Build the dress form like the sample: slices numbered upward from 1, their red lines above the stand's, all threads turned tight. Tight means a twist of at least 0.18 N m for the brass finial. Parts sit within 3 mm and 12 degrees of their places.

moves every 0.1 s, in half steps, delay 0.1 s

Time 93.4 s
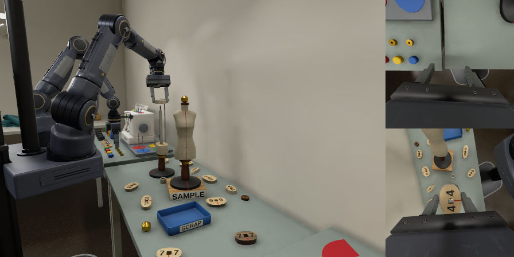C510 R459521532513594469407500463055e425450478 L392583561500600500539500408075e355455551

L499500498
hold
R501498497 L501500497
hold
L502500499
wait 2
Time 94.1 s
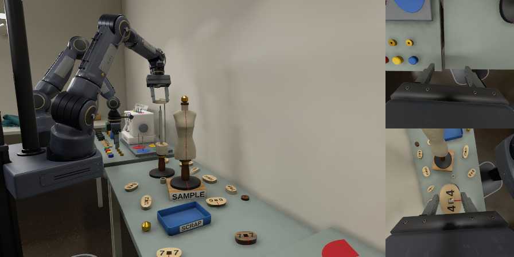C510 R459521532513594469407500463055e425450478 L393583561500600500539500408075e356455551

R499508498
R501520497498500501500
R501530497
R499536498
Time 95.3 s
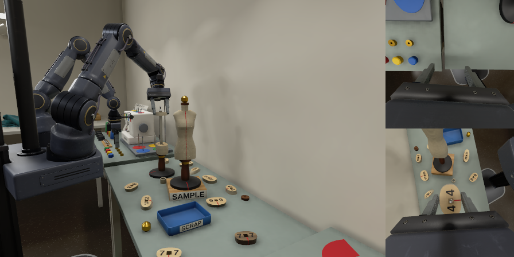C510 R459536532520584449407500464055e423460495 L393583561500600500539500408075e356455551

R497506499478498490500
R499518498505500501500
R500536496512500504500
R501556497
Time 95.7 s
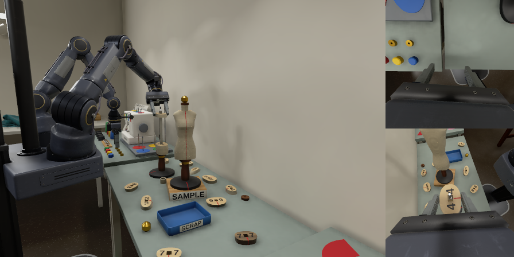C510 R459538532524576439407500464054e422463499 L393583561500600500539500408075e356455551

R499574498
R499586498
R499592498
R499590498
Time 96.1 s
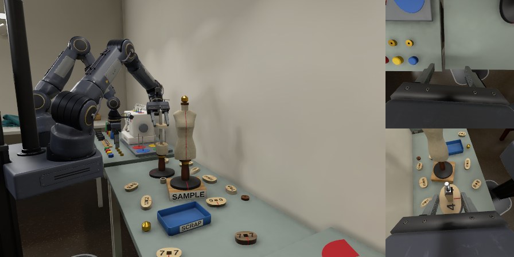C510 R459555532524576440407500463054e423470506 L393583561500600500539500408075e356455551

R498576497
R498558497
R499536498
R499518498
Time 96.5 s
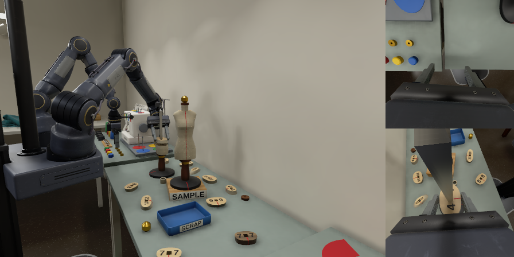C510 R459570532524576440407500463054e424476510 L393583561500600500539500408075e356455551

hold
hold
hold
R499500498499500503518
R499498498
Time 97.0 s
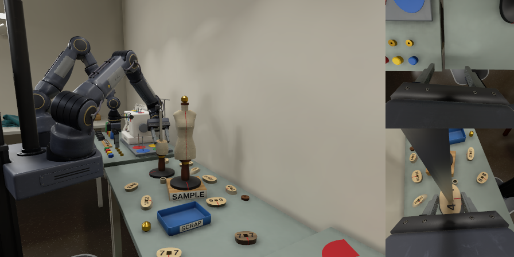C510 R459571532524576440407501463055e424477511 L393583561500600500539500408075e356455551

hold
hold
hold
R498496501
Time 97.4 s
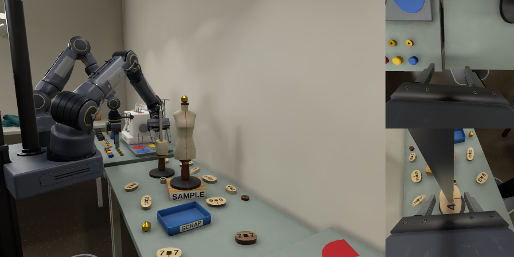C510 R459571532523576440407500463073e424477511 L393583561500600500539500408075e356455551

R493486511
R488476526
R484464540
R486458546
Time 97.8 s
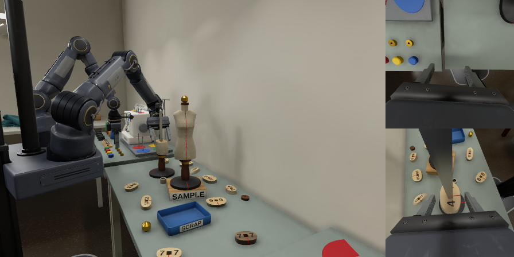C510 R458568536523576440407499463073e423477512 L393583561500600500539500408075e356455551

R498450548502498499500
R516440546504494500488 L502500499500498500500
R541428545507482503500 L515500502500492500500
R564420543510468505500 L536502509501484502500
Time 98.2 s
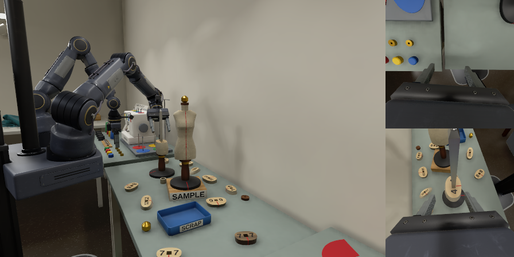C510 R459556547525578442408500460073e422478512 L393583562500600500541500409075e357456551

R576420536514456508500 L565506519499468503500
R584420526515450510500e536466459 L589510528498452504492
R585430514514446512500 L599512529497444502500
R588436503514442515500 L600512530498438501500
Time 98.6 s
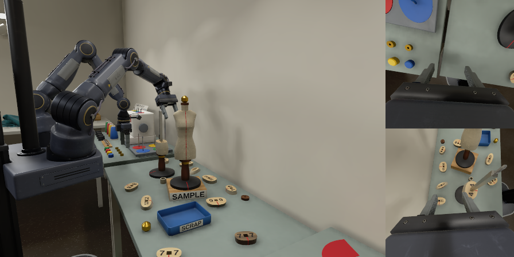C510 R476539555536585461426500432061e429471504 L408585567498600499564500423075e369463551

R589444488512438516500 L601514532498434501500
R586454476509438515500 L599516531500432500500
R583466464507436515500 L599518531502434499500
R581476453506434513500 L600522533503436498500
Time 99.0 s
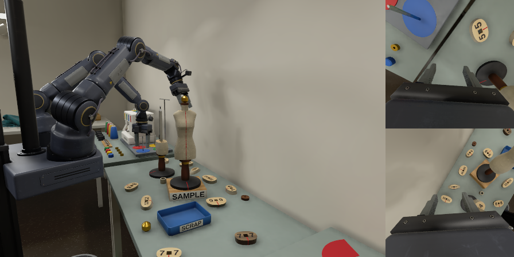C510 R495528552538591485464499407061e439463489 L430588574498600497593501463067e383476549

R581488441503432512500 L601530535506438499500
R574500434501432509500 L595536534506444499500
R567512429500434504500 L568542524503458498500
R559520424499434503500 L538544517503474498500
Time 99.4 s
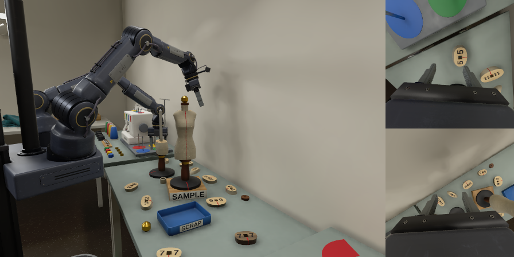C510 R513527539532594505514500401061e449460471 L451596581499600499600501506067e395497548

R553528421499434498500 L517538509502488496500
R549538419502434496500 L503528505
R545546419505436492500 L497514502
R539552422508438490500 L497504499500500500500
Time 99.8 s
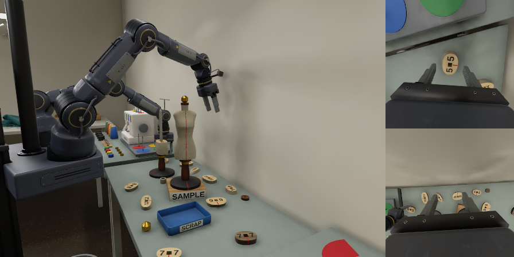C510 R525534522528594521559500419061e455461454 L455603583500600500599500515067e397503548

R534558425511440491500
R530564426513442490500
R525572429515446491500
R520576432515448491500
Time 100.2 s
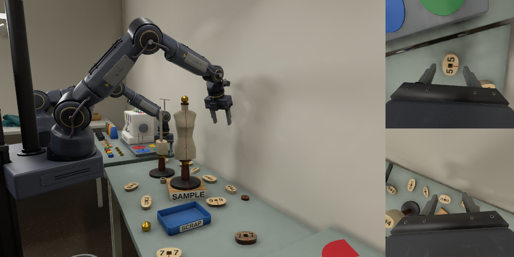C510 R533548506521589539588501452061e463468437 L455604582499600500599501515067e397504548

R517582436516450492500e547586420
R513588441517452494500
R511594444517454497500
R505598450515456498500
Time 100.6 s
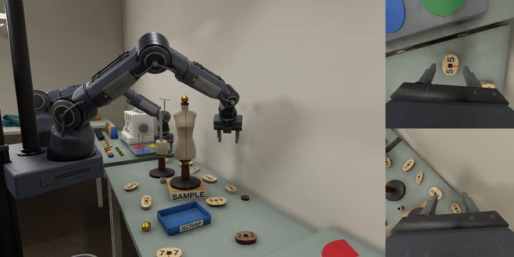C510 R537567493507583556599501487061e473489421 L455604582500600500599500515067e397504549

R501604460513460499500
R499610468512464500500
R496602479506472499500
R494586490502480499500
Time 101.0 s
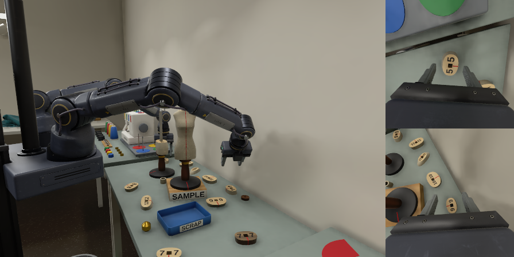C510 R538590485490577563599501515061e479513419 L455604582500600500599500515067e397504549

R495560496500488500500
R497536499
R497514499
hold
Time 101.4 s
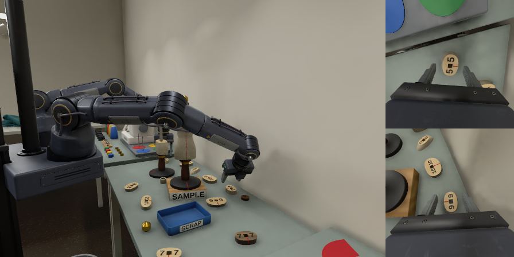C510 R537602484485576563597501523061e480521422 L455604582500600500599500515067e397503549

hold
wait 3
R497496502
L496496500
hold
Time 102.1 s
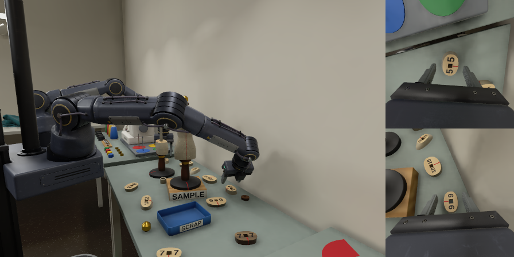C510 R537602484485577562597501522061e480521422 L455604582500600500599500515067e397503549

hold
hold
L498514501
L500530500500502500500
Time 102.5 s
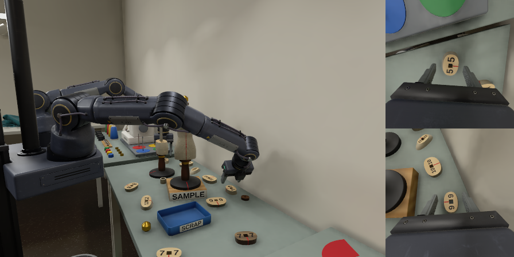C510 R537602484485577562597501522061e480521422 L455603583500600500599500515067e397504549

L497538499
L497534499500502500480
L497522499
L497512499
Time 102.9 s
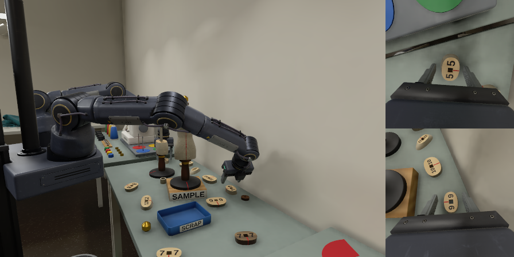C510 R537602484485577562597501522061e480521422 L455611583499600500599501513066e398510549

hold
L497502499
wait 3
L497498499
L497482499
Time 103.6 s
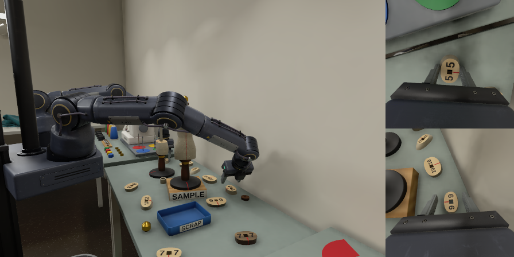C510 R537602484485577562597501522061e480521422 L455612583499600500599501513049e398510549

L497462499
L500446496502506499500
L502438492502518499500
L505418485500536500500
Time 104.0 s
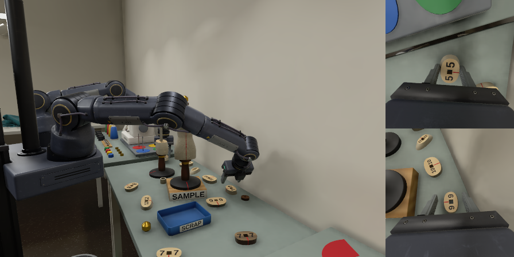C510 R537602484485577562597501522061e480521422 L455604582500600501600500510049e397502548

L508400479500554500500
L507396477502564499500
L507398473502570499500
L507406473502572499500
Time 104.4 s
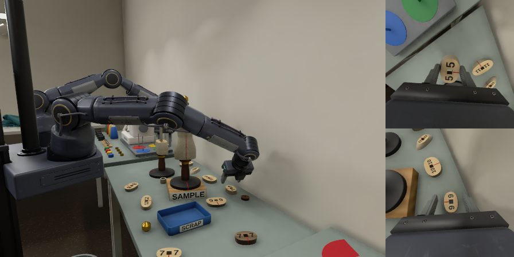C510 R537602484485577562597501522061e480521422 L457583578501600501595500469049e393488546

L507410473502574499500
L505412474502576499500
L505414469502578499500
L505414466502580499500
